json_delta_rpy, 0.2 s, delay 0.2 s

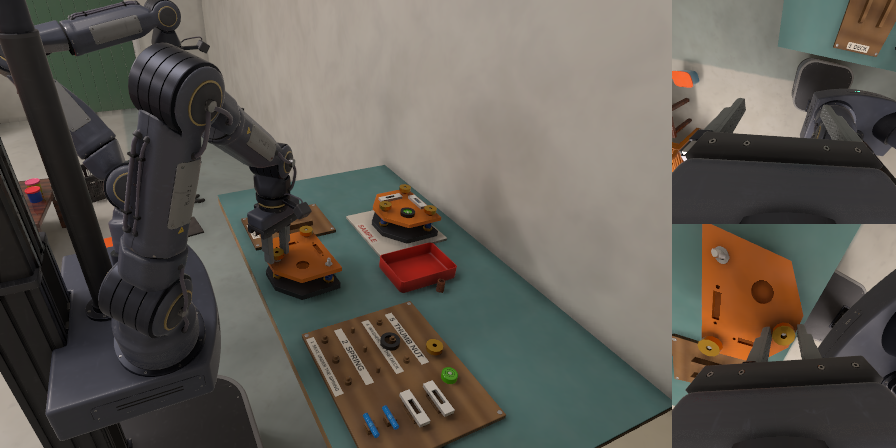R 322 -40 72, 0 0 -100, -88 -48 0, 37. L 203 382 276, 0 0 -100, 10 -100 0, 110. Base. Camera 107 -821 663, 35 77 -54, 91 -40 2

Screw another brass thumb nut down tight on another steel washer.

{"right": {"position": {"x": 0.9, "y": 0.5, "z": 0.9}, "rotation": {"roll": -0.3, "pitch": 0.1, "yaw": 22.8}}}
